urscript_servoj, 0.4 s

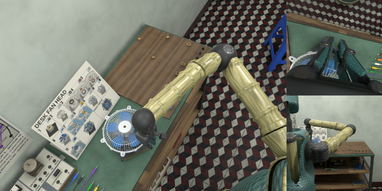R joints 99 25 98 116 -78 -97 -98, 571 64 172, 0 0 -100, -17 99 0, 12. Torso joints 559. Base. Camera 247 274 1201, 43 -30 -85, -71 -70 -11
servoj([1.7262, 0.4424, 1.7099, 2.0186, -1.3538, -1.6947, -1.7101])
rq_move(227)
set_torso([0.559])
set_base([0.000, 0.000, 0.0000])

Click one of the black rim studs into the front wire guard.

servoj([1.7196, 0.4451, 1.7086, 2.0215, -1.3605, -1.6932, -1.7107])
rq_move(255)
